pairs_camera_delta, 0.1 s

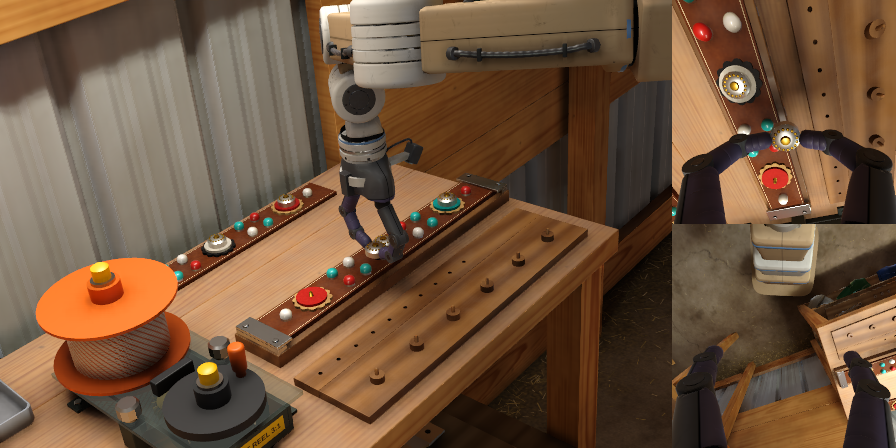R 510 -265 1189, 12 86 49, -92 28 -28, 126, tips 0 -74 146, 0 74 147. L 53 39 1241, 12 87 49, 56 34 -75, 25, tips 0 23 130, 0 -19 130. Base. Camera 717, -11 -86 -49

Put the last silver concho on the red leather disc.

R: position x=+0 y=+0 z=+0 | L: position x=-39 y=+13 z=-13 rotation rx=-3.1 ry=-26.1 rz=-14.5 grip=-16 thumb thumb_x=+0 thumb_y=-3 thumb_z=-1 index index_x=+0 index_y=+5 index_z=-2 | base forward=+0 left=+0 turn_left=+0.0
